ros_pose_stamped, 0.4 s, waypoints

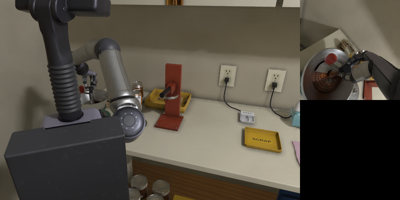R 611 -73 186, -1 0 -100, 73 -68 0, 24, tips 13 20 105, 21 57 105, 6 58 105, -8 34 50. Base. Camera -572 -48 671, 86 -25 -44, -29 -96 -2
pose: {position: {x: 0.6108, y: -0.0734, z: 0.1856}, orientation: {x: 0.917, y: 0.399, z: -0.004, w: 0.000}}
gripper: {position: 0.0245}
thumb: {thumb_x: 0.0132, thumb_y: 0.0201, thumb_z: 0.1047}
index: {index_x: 0.0205, index_y: 0.0568, index_z: 0.1049}
middle: {middle_x: 0.0056, middle_y: 0.0576, middle_z: 0.1049}
ring: {ring_x: -0.0083, ring_y: 0.0339, ring_z: 0.0503}
base: {forward: 0.0000, left: 0.0000, turn_left: 0.000}

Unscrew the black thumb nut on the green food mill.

pose: {position: {x: 0.6101, y: -0.0738, z: 0.1849}, orientation: {x: 0.585, y: 0.811, z: -0.003, w: -0.001}}
gripper: {position: 0.0099}
thumb: {thumb_x: 0.0143, thumb_y: 0.0417, thumb_z: 0.0980}
index: {index_x: 0.0192, index_y: 0.0479, index_z: 0.1024}
middle: {middle_x: 0.0053, middle_y: 0.0496, middle_z: 0.1024}
ring: {ring_x: -0.0083, ring_y: 0.0349, ring_z: 0.0483}
